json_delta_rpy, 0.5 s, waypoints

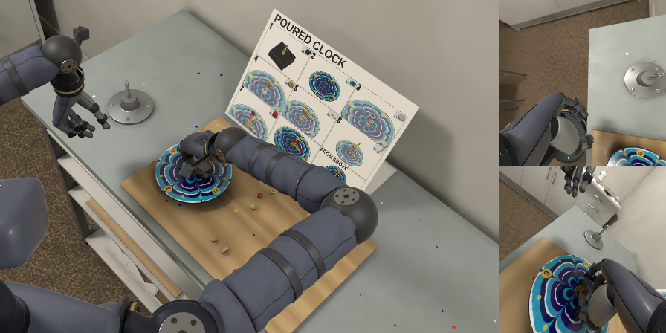R 582 -180 42, 3 2 -100, 73 68 4, 8, tips 17 31 106, 19 63 108, 6 45 63, -10 43 55, -22 42 51. L 598 37 147, -5 -57 -82, -7 -81 58, 32, tips 15 -23 124, 24 -70 125, 6 -70 125, -10 -41 66, -22 -39 60. Base. Camera -191 -281 1112, 60 -2 -80, 5 -100 6

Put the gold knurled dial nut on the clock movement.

{"right": {"position": {"x": -1.4, "y": -0.7, "z": -2.2}, "rotation": {"roll": 0.2, "pitch": 0.1, "yaw": -36.8}, "grip": 0.00, "thumb": {"thumb_x": 1.1, "thumb_y": 3.0, "thumb_z": -1.0}, "index": {"index_x": 1.1, "index_y": -8.5, "index_z": -3.8}, "middle": {"middle_x": 0.0, "middle_y": 0.0, "middle_z": -0.1}, "ring": {"ring_x": -0.2, "ring_y": 0.3, "ring_z": -0.2}, "little": {"little_x": 0.4, "little_y": 0.0, "little_z": 0.0}}, "left": {"position": {"x": 0.6, "y": 0.1, "z": -0.3}, "thumb": {"thumb_x": -0.1, "thumb_y": -0.1, "thumb_z": 0.0}, "index": {"index_x": 0.0, "index_y": -0.1, "index_z": 0.0}, "middle": {"middle_x": 0.0, "middle_y": 0.5, "middle_z": -0.1}, "ring": {"ring_x": 0.0, "ring_y": 0.0, "ring_z": -0.6}, "little": {"little_x": 0.7, "little_y": -0.1, "little_z": -0.6}}}
